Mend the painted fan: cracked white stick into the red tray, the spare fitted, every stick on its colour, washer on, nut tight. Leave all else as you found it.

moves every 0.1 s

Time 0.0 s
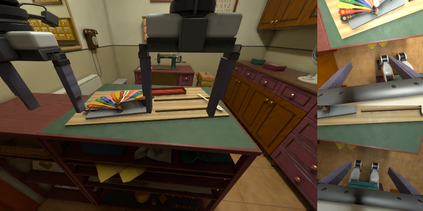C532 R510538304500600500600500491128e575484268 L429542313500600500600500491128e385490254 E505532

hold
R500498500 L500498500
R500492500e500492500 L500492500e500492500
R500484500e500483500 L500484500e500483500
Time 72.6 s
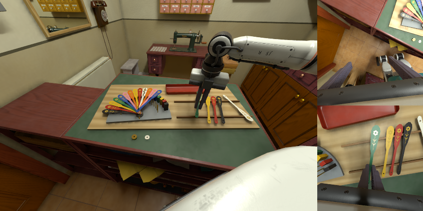C544 R547593343500600500595500470008e611527303 L396538270500600500591500540128e387485197 E476544

R520524498500496500500
R508518500
R502511500500500500510
R500505500
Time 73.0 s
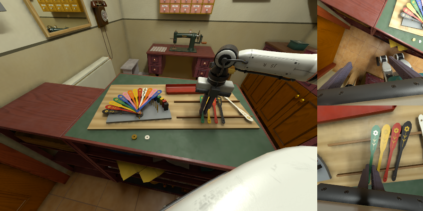C544 R552601342500600500596500473008e615531300 L396538270500600500591500540128e387485197 E476544

hold
hold
hold
hold
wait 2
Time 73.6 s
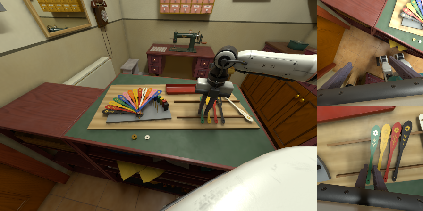C544 R552602342500600500596500473018e615531300 L396538270500600500591500540128e388485197 E476544

R500496500
R498491500
R488485501500501500500e491488508
R475480503500503500500e483484516
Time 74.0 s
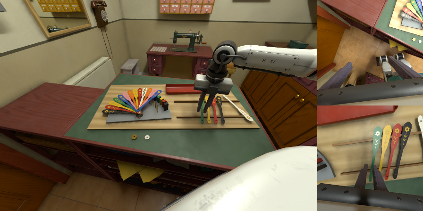C544 R548597343500600500596500472018e613529301 L396538270500600500591500540128e387485197 E476544

R463476505500505499500e474482523
R454477505500507500500e466479526
R449482505500507500500
R447487505500507500500
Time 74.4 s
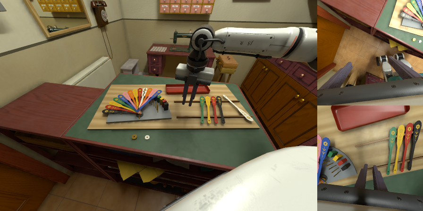C544 R528588345501600500593499462018e599520312 L396538270500600500591500540128e388485197 E476544

R446494506500507501500
R445498506500507501500
R445500506500508500500
R445500506501508500500
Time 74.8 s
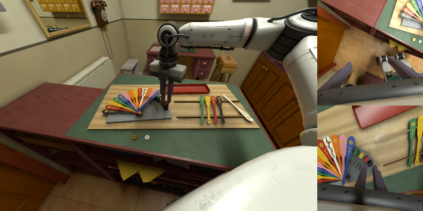C544 R507587347501600499588499453018e577516322 L396538270500600500591500540128e388485197 E476544

R445500506501507501500e450495509
R448501505501507501500e451496505
R460504504501506501500
R474507503
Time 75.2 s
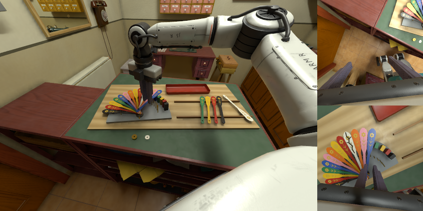C544 R484588349501600500582499443018e555515325 L396538270500600500591500540128e388485197 E476544

R488506503500501501500
hold
hold
hold
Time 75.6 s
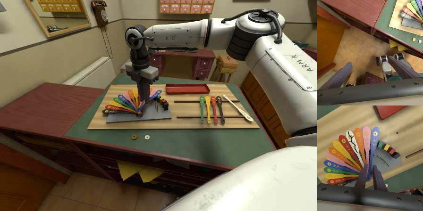C544 R482589350500600500582500443018e552516325 L396538270500600500591500540128e387485197 E476544

hold
R500505500
R500510500
R500510500
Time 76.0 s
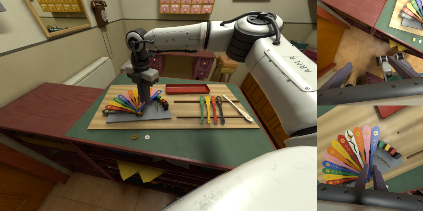C544 R482592350500600500582500443018e552517325 L396538270500600500591500540128e387485197 E476544

R500506500
R500503500
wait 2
R500500500500500500482
hold
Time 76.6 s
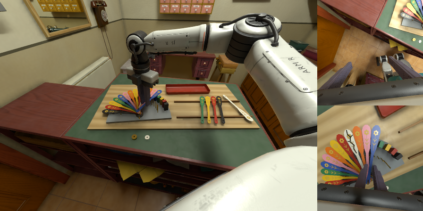C544 R482593350500600500582500443018e552518325 L396538270500600500591500540128e387485197 E476544

hold
hold
hold
hold
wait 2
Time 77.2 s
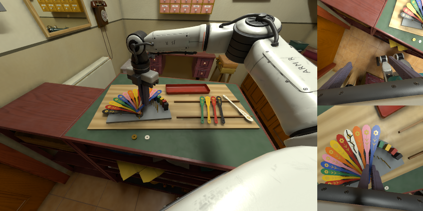C544 R482593350500600500582500443008e552518325 L396538270500600500591500540128e388485197 E476544

R500494500
R500487500
R500482500
R502481500
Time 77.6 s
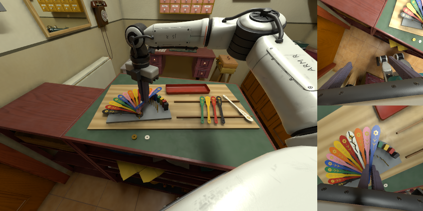C544 R482587350500600500582500443008e553516325 L396538270500600500591500540128e388485197 E476544

R513486499500498500500
R526492497500496500500
R538498495500494500500
R546502494500493500500e545499494
